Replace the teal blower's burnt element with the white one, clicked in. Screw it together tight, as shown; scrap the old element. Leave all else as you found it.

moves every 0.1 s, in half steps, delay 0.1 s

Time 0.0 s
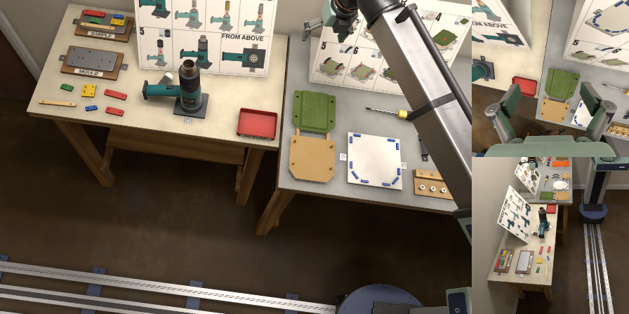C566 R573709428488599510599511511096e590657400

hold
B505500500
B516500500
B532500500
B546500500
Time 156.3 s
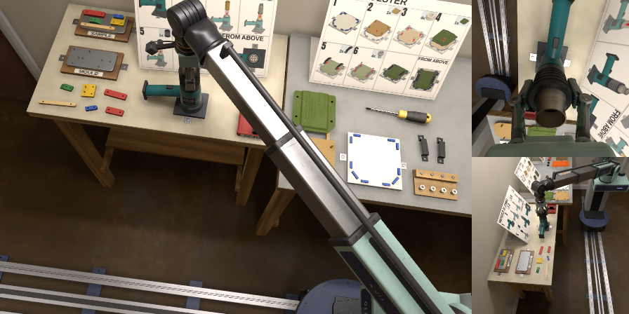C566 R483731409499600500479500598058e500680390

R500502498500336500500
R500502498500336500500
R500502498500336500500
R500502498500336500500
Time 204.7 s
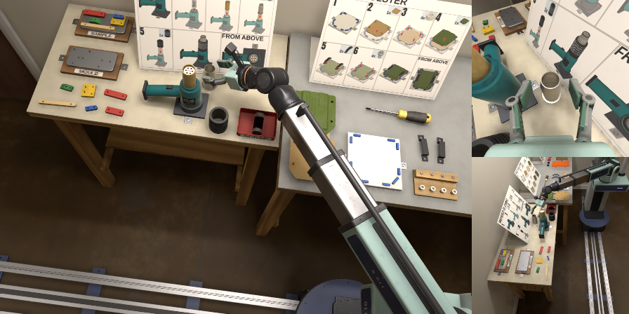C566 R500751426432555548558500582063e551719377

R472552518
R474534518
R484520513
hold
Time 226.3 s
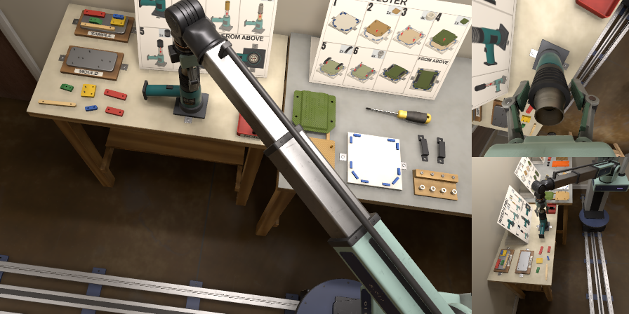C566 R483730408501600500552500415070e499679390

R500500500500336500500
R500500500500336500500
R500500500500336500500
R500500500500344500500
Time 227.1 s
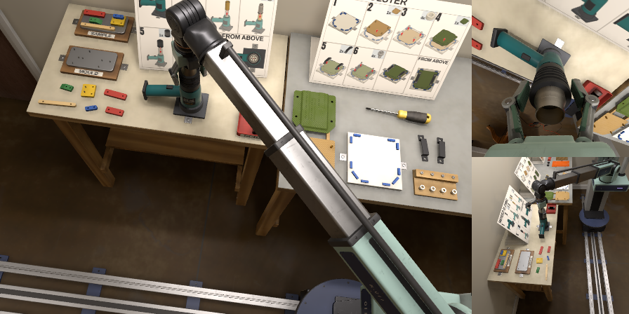C566 R483730408500600501589500546070e499679389

hold
hold
R500500500500500500460
R500500500500510500460
R500500500500552500460
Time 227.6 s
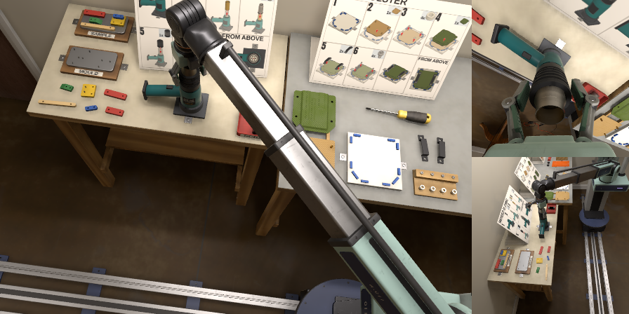C566 R483730408500600501588500548070e499679389

R500500500500600500460
R500500500500638500490
R500500500500656500490
R502500500500662500490
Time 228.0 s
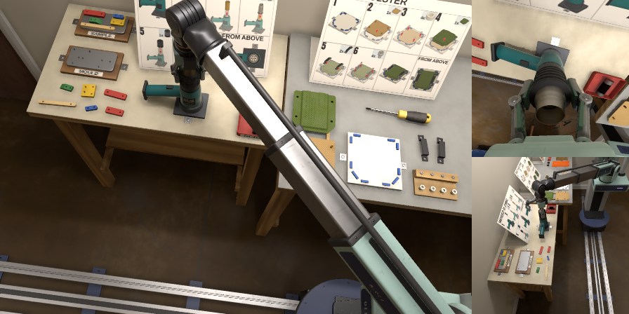C566 R483730408500600501600500508057e499679389

R502500500500664500500
R502500500500664500500
R502500500500664500500
R504500499500664500500
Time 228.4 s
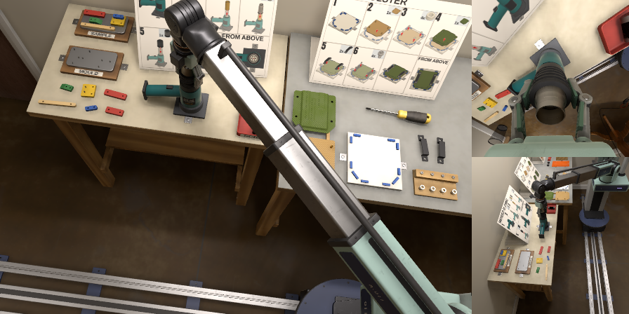C566 R483731408501600500569500428057e499679390

R504500499500664500500
R504500499500664498500
R504498497500664498500
R504498497500664498500
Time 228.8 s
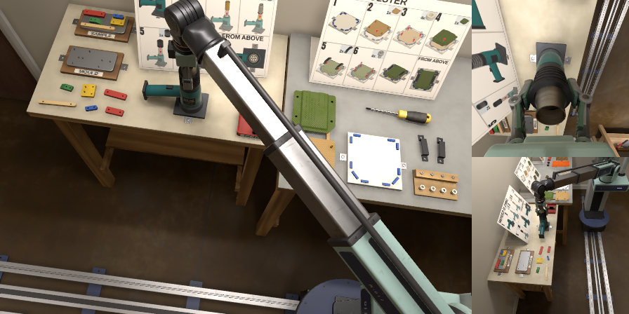C566 R483731409501600500476500403057e498679390

R504498497500666498500
R503498495500666498500
R503498495500664498500
R503498495500664498500
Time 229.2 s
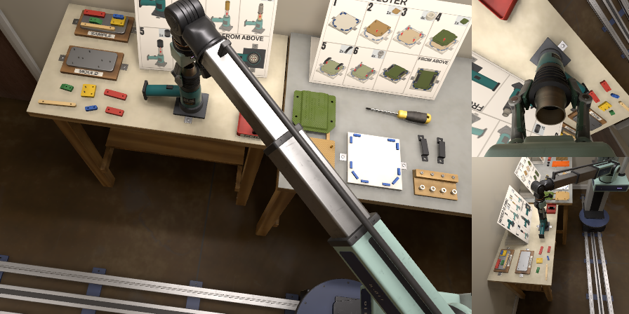C566 R483731409500600499414500449057e499679391

R503498495500664498500
R501498496500664500500
R501498496500664500500
R501498496498664500500
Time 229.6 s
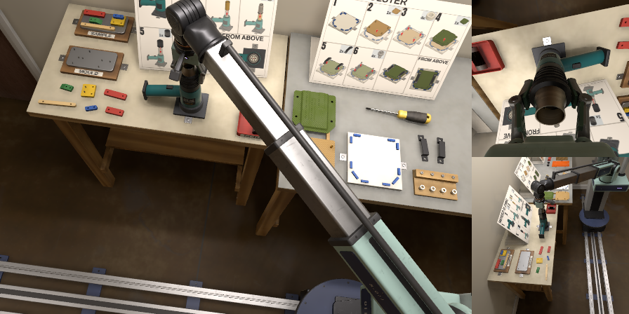C566 R483731409500600499406500535057e499679391

R499498496498664500500
R499498496498664500500
R499498496500664500500
R499498496500664500500
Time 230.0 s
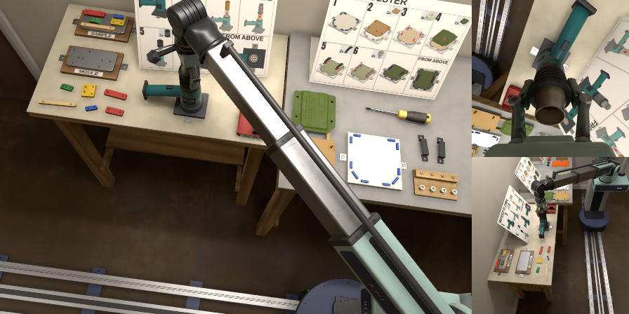C566 R483731409499600500480500598057e500679390

R498496498500656500500
R498496498500616500500
hold
hold
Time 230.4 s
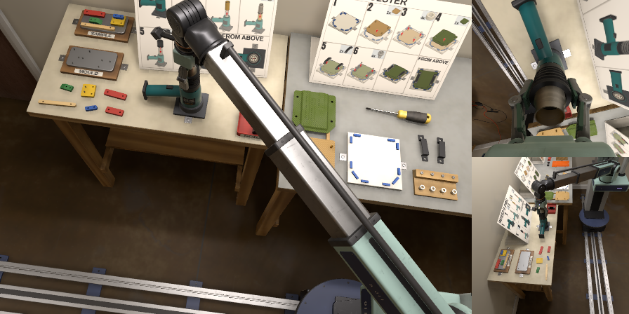C566 R483731408499600500554500584057e500679390

hold
hold
hold
R500496500500500500512
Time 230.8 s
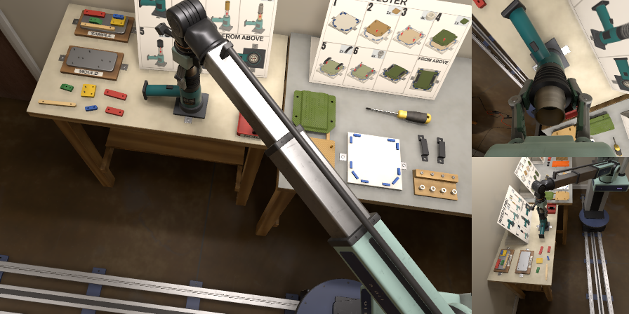C566 R483731408499600500560500580057e500679390

R500496500500490500500
R500496500500448500500
R500496500500400500500
R500500500498362500500
R500502500498344500500
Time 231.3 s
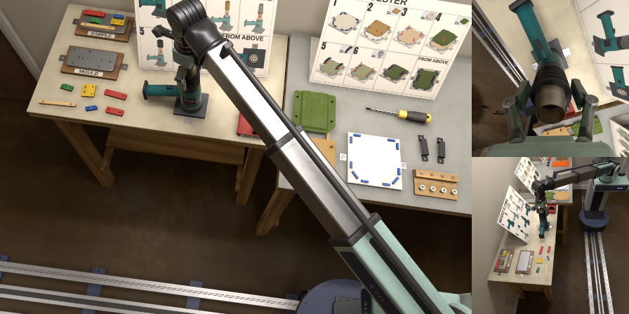C566 R483730408499600500541500591069e499679390

R500502500500338500500
R500502500500336500500
R500500500500336500500
R500500500500336500500
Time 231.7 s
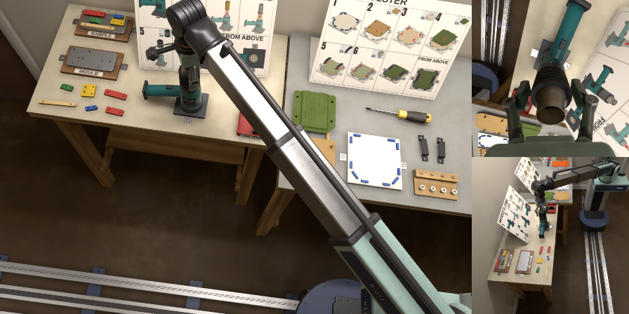C566 R483731408499600499458500591069e499679390

R500500500500336500500
R500500500500336500500
R500500500500336500500
R500500500498336500500
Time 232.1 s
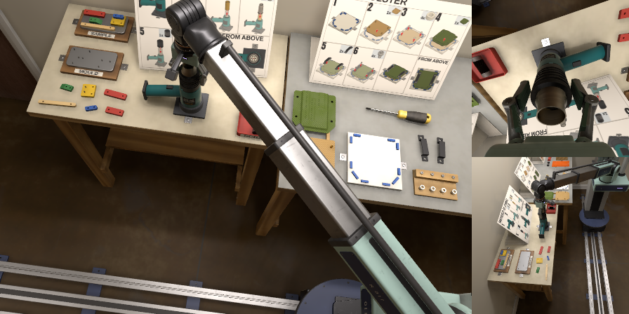C566 R483730408500600499403500524069e499679390

R500500500498336500500
R500500500500336500500
R500500500500336500500
R500500500500336500500
